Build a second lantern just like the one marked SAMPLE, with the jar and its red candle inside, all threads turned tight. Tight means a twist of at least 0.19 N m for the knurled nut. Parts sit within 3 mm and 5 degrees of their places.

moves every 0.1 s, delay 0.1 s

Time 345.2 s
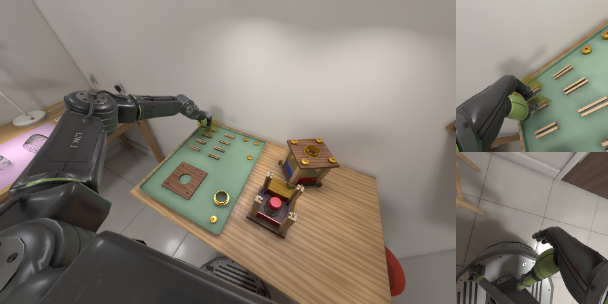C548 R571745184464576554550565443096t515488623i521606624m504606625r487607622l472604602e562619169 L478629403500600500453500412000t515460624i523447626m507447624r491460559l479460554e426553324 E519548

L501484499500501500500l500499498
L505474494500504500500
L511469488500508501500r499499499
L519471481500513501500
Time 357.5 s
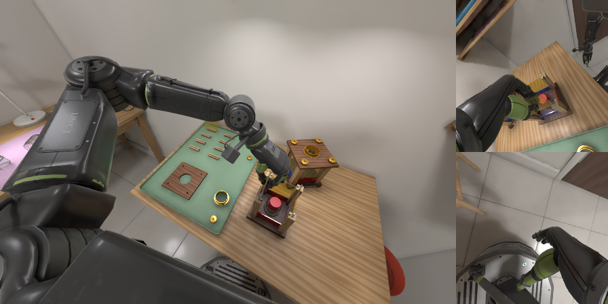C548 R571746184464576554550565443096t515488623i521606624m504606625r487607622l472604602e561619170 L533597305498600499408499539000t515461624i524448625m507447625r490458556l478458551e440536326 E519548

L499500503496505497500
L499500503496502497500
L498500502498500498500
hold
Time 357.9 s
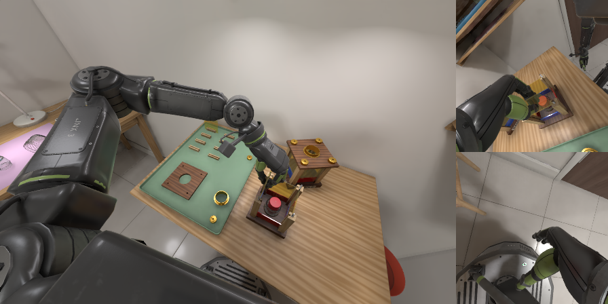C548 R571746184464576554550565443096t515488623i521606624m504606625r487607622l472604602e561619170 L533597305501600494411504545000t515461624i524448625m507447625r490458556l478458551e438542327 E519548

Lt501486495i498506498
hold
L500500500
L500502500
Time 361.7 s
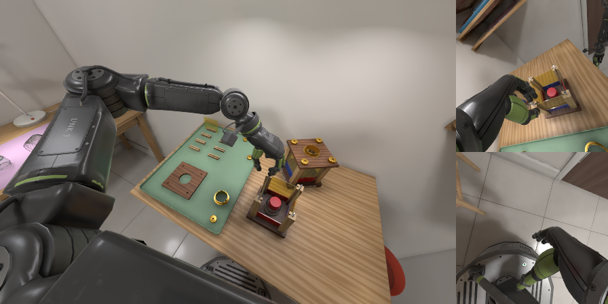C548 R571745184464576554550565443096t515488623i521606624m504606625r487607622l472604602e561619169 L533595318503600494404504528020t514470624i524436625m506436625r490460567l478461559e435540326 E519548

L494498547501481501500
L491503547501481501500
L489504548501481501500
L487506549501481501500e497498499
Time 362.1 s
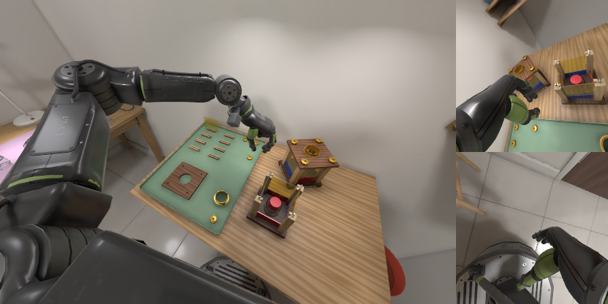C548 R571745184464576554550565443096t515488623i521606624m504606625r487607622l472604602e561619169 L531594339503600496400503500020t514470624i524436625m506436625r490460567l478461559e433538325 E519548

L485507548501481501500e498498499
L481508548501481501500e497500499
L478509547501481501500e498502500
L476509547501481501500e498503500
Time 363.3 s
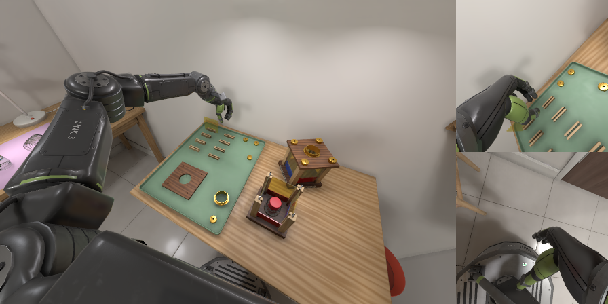C548 R571745184464576554550565443096t515488623i521606624m504606625r487607622l472604602e561619169 L499608399501600499433500426020t514470624i524436625m506436625r490460567l478461559e433544326 E519548

L470514528500487501500
L473512524500489501500
L479509519501491501500
L487505512501494500500
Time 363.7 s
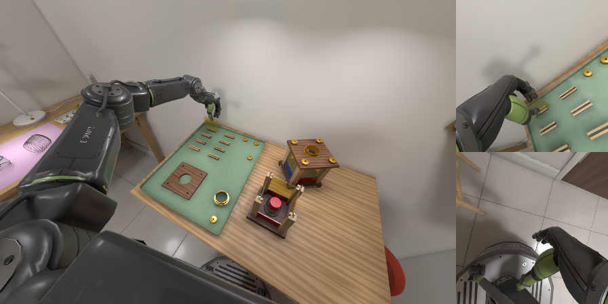C548 R571745184464576554550565443096t515488623i521606624m504606625r487607622l472604602e561619169 L486614411500600499449499414020t514470624i524436625m506436625r490460567l478461559e436550327 E519548

hold
hold
hold
hold
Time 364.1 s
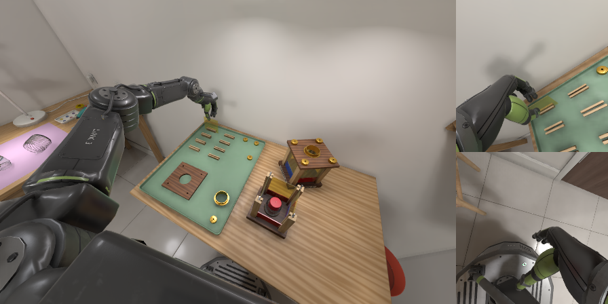C548 R571745184464576554550565443096t515488623i521606624m504606625r487607622l472604602e561619169 L483616414501600500453500412020t514470624i524436625m506436625r490460567l478461559e438552327 E519548

hold
hold
L501500503
L503502506500501500500
L503509504
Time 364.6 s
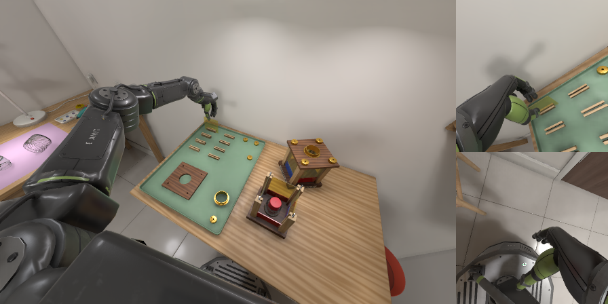C548 R571745184464576554550565443096t515488623i521606624m504606625r487607622l472604602e562619169 L483616415501600500453500412020t514470624i524436625m506436625r490460567l478461559e438552328 E519548

L501513502
L500516500e506507501
L500515499
L500515499
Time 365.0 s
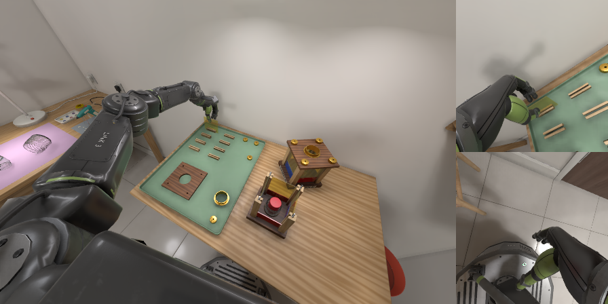C548 R571745184464576554551565443096t515488623i521606624m504606625r487607622l472604602e561619169 L484621416501600500452500412020t514470624i524436625m506436625r490460567l478461559e442556328 E519548

L500515499
L501512500
L500509500
L500504499
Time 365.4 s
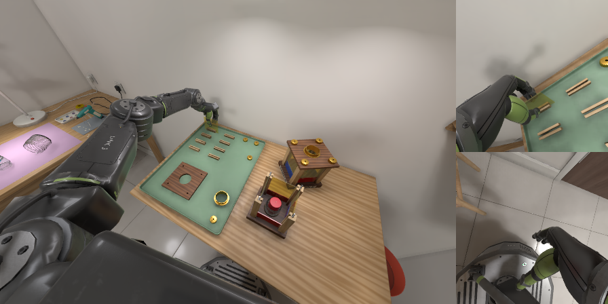C548 R571746184464576554550565443096t515488623i521606624m504606625r487607622l472604602e561619169 L484628416500600500452500412020t514470624i524436625m506436625r490460567l478461559e444560328 E519548

hold
hold
Lt501494500i500505500m500505500
hold
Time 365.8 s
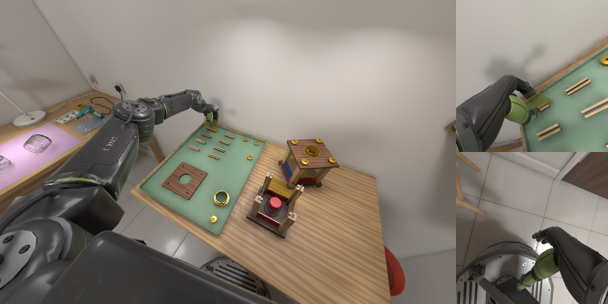C548 R571746184464576554550565443096t515488623i521606624m504606625r487607622l472604602e561619170 L484629416500600500452500412020t514470624i524436625m506436625r490460565l478461559e444561328 E519548

Li500505500m500505500
Lt500495500i500505500m500506500
Lt500496500i500505500m500505500
Lt500495500i500505500m500506500
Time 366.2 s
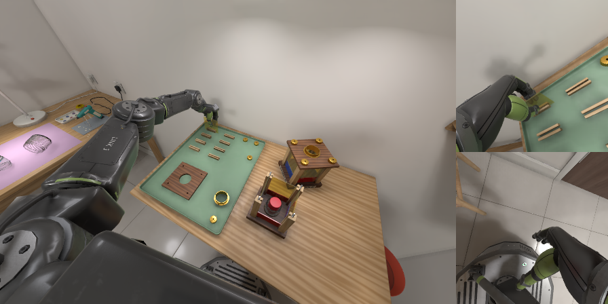C548 R571746184464576554550565443096t515488623i521606624m504606625r487607622l472604602e561619170 L484629416500600500452500412006t515464625i524442626m506443626r490460565l478461559e444561328 E519548

Lt500501500i500506500m500506500
Lt500497499i500501499m500501499
Lt500492497i499502498m500502498r500500499l501500499
Lt501485495i498503498m499504497r500500497l501500497
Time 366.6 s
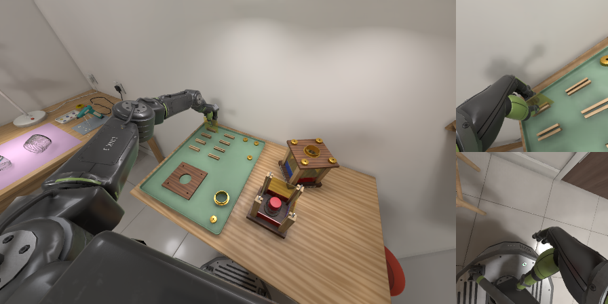C548 R571746184464576554550565443096t515488623i521606624m504606625r487607622l472604602e561619170 L484629416500600500452500412001t515463625i524447625m507447625r490460565l478461559e444561328 E519548

Lt502483494i498505498m499506497
Li499505498r500500497l501500497
Li499506498r500500497l501499498
L500499500l501499498
L500494500r500500497l500500498
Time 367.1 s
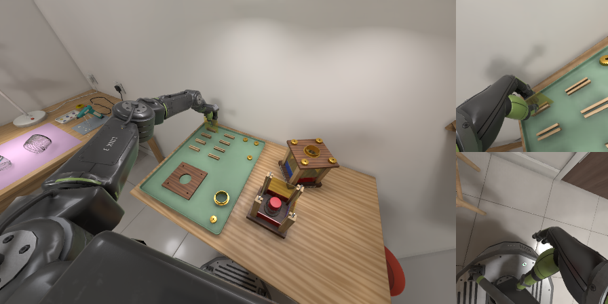C548 R571746184464576554550565443096t515488623i521606624m504606625r487607622l472604602e561619170 L484629416500600500452500412000t515460624i523447625m506447625r490460561l479461556e444561328 E519548

L501486499t501486495l500500498
L505475494
L512468487500500501500r500499498l500499498
L522469475e487465498
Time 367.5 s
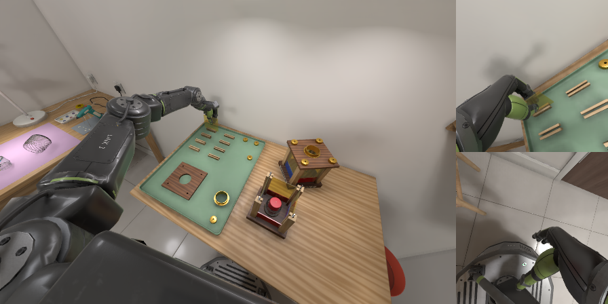C548 R571745184464576554550565443096t515488623i521606624m504606625r487607622l472604602e561619169 L485624415500600500453500412000t515460624i523447625m506447625r490460559l479460553e442557328 E519548

L531475465499500500500e490463496
L533479460r500499499l500499499
L533479459498501501500e494476495
L531479459e497481496
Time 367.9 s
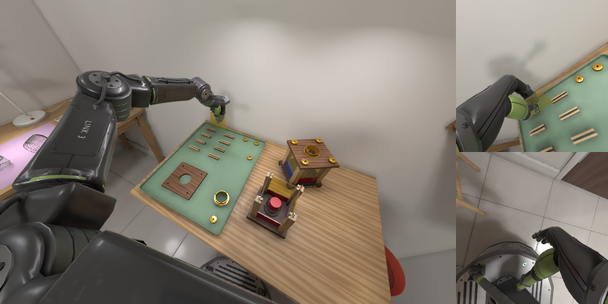C548 R571745184464576554550565443096t515488623i521606624m504606625r487607622l472604602e561619169 L497613402500600500452499412000t515460624i523447625m506447625r490459557l478459552e437542327 E519548

L529480458r499499499e498479495
L527480455499500500500e500478495
L525480454498500501500e503479495
L524481453498501501500e505480495
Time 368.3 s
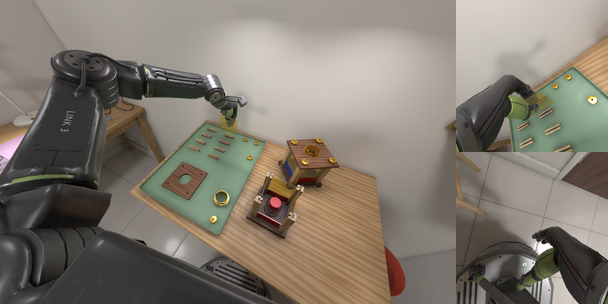C548 R571746184464576554551565443096t515488623i521606624m504606625r487607622l472604602e561619169 L509604383499600498452498412000t515460624i523447625m506447625r490458556l478459551e436533324 E519548

L522483453e505482495
L521483451498501500500e505481494
L518484450e506481494
L514485449498500501500e507483494
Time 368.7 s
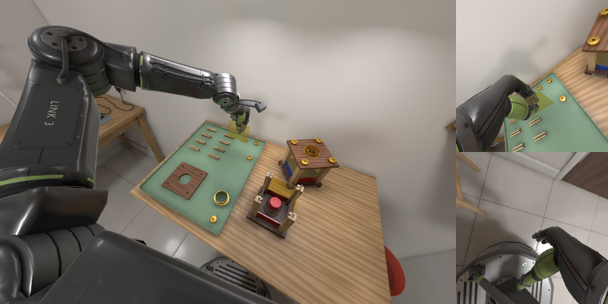C548 R571745184464576554550565443096t515488623i521606624m504606625r487607622l472604602e561619169 L519597362498600497451496413000t515460624i523447625m506447625r490458556l478459551e437524322 E519548

L512485448e508482493
L509487448498501501500e508483493
L507488449498501501500e507483493
L504489451498501501500e508483492
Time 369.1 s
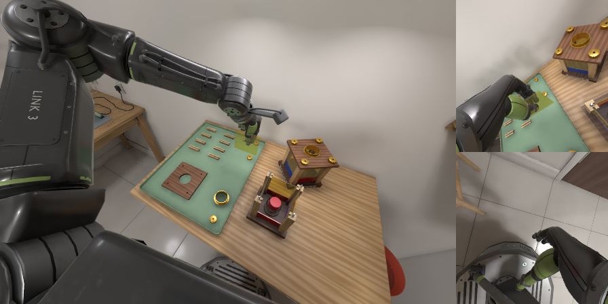C548 R571745184464576554550565443096t515488623i521606624m504606625r487607622l472604602e561619169 L524591340497600495450494413000t515460624i523447625m506447625r490458556l478459551e440516319 E519548

L501490456e508485492
L500492465498500501500e506488493
L499494475e505491495
L499497487
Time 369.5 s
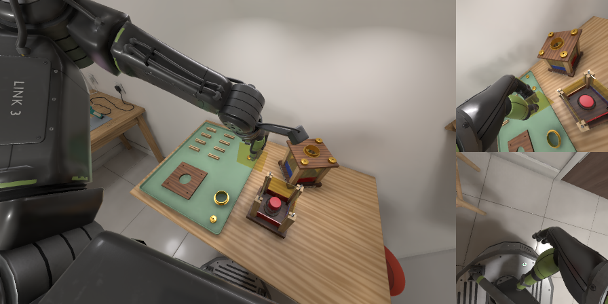C548 R571745184464576554550565443096t515488623i521606624m504606625r487607622l472604602e561619169 L525586320496600493450492414000t515460624i523447625m506447625r490458556l478459551e443509316 E519548

hold
L500500501
hold
L500499501500501500500
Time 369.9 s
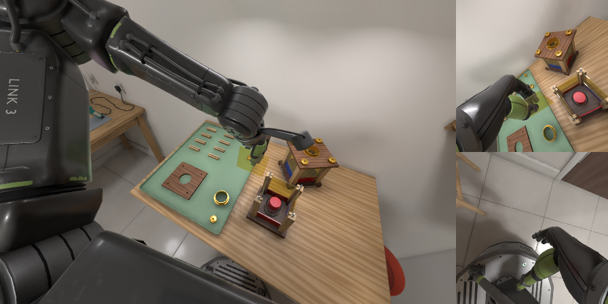C548 R571746184464576554550565443096t515488623i521606624m504606625r487607622l472604602e561619170 L525586317496600492450491414000t515460624i523447625m506447625r490458556l478459551e444508315 E519548

hold
hold
L505500492
L511500483501500501500
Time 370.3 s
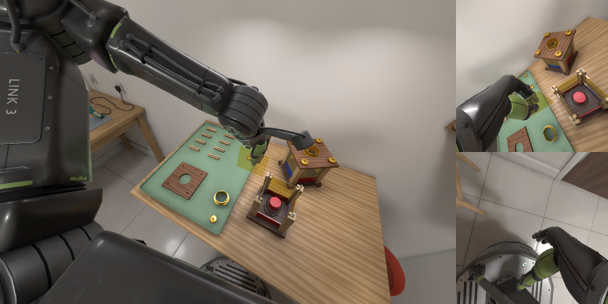C548 R571746184464576554550565443096t515488623i521606624m504606625r487607622l472604602e561619170 L525586317496600493449491414000t515460624i523447625m506447625r490458556l478459551e444508315 E519548

L519499472503500502500
L524499465504501502500
L525499463504501502500e548486485
L524500463503501502500e548487481
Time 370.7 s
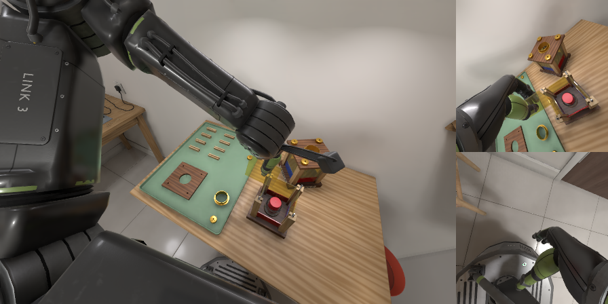C548 R571746184464576554550565443096t515488623i521606624m504606625r487607622l472604602e561619170 L532586305494600496449494414000t515460624i523447625m506447625r490458556l478459551e458504313 E519548

L521502468503500502500
L515506476502500501500t500486495m500507496r500499500
L508509487
L502511497
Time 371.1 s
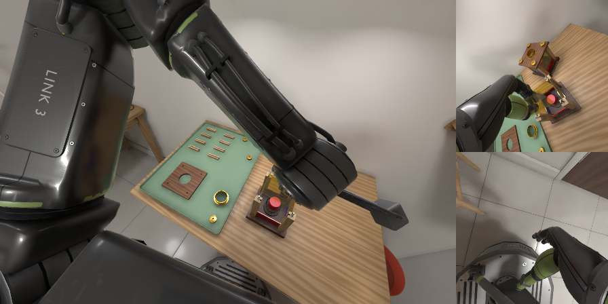C548 R571746185464576554550565443096t515488623i521606624m504606625r487607622l472604602e561619170 L541587292491600501449496414000t515460624i523447625m506447625r490458556l478459551e476501306 E519548

L499510501
L498508502
hold
hold
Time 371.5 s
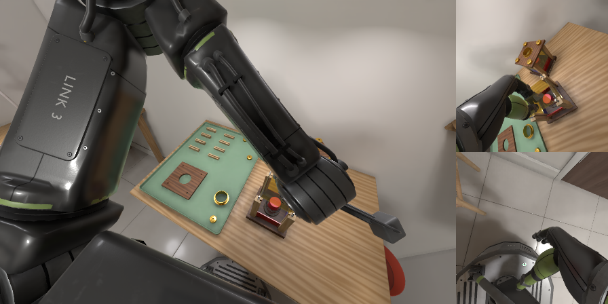C548 R571746184464576554550565443096t515488623i521606624m504606625r487607622l472604602e561619170 L542592291491600501449496414000t515460624i523447625m507447625r490457556l478459551e479503306 E519548

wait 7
L499500501
hold
hold
hold
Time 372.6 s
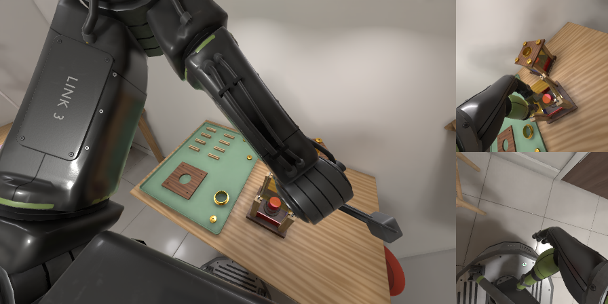C548 R571746184464576554550565443096t515488623i521606624m504606625r487607622l472604602e561619170 L542592291491600501449496414000t515460624i523447625m507447625r490457556l478459551e479503306 E519548

L499501501
L500502501
L500502501501499500500
L500502502e503506504
L500502503500499500500e501510508
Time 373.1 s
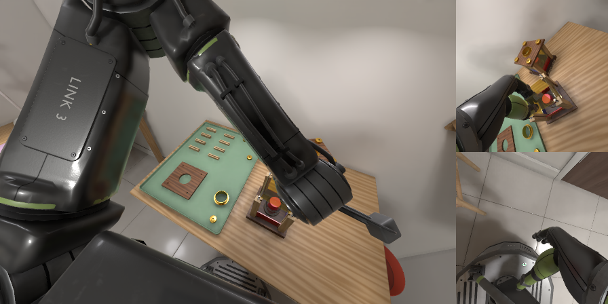C548 R571746184464576554550565443096t515488623i521606624m504606625r487607622l472604602e561619170 L542593291491600501449497414000t515460624i523447625m507447625r490457556l478459551e480503306 E519548

L500502503e500510508
L500501502e500506505
hold
L498499498
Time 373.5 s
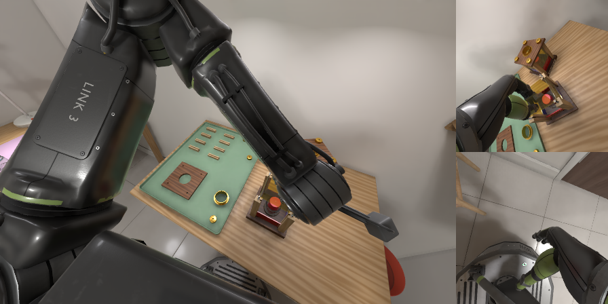C548 R571746184464576554550565443096t515488623i521606624m504606625r487607622l472604602e561619169 L542594291491600501450496413000t515460624i523447625m507447625r490457556l478459551e481507309 E519548

L496500496i500505498
L497500497
L499500500
L501500504
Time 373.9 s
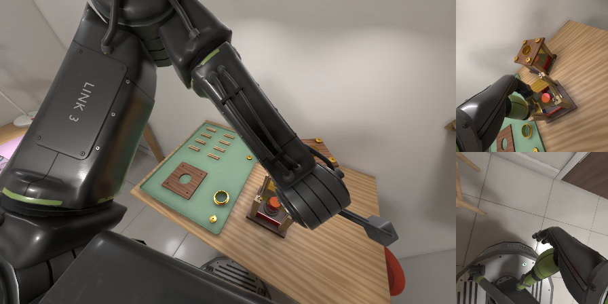C548 R571746184464576554550565443096t515488623i521606624m504606625r487607622l472604602e561619170 L541594290491600501450497413000t515460624i524447625m507447625r490457556l478459551e481507309 E519548

L502500506
L501500505
L499500502
L497500498
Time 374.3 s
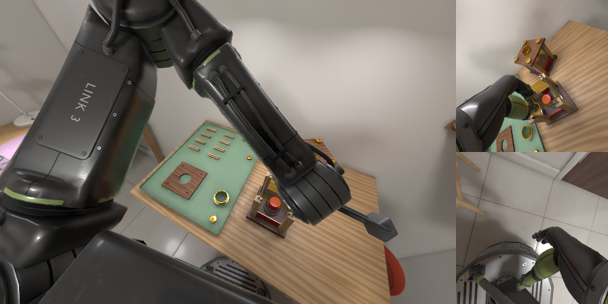C548 R571746184464576554550565443096t515488623i521606624m504606625r487607622l472604602e561619170 L542594292491600501450497413000t515460624i524447625m507447625r490457556l478459551e481507309 E519548

L496500495
L497500496
L499500499
L501500503
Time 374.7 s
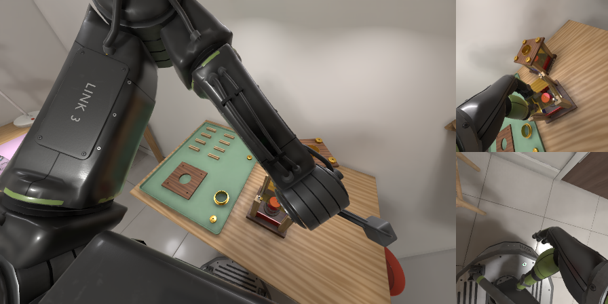C548 R571746184464576554550565443096t515488623i521606624m504606625r487607622l472604602e561619170 L541595290491600501450497413000t515460624i524447625m507447625r490457556l478459551e481507309 E519548

L502500506
L502500506
L500500502
L497500498
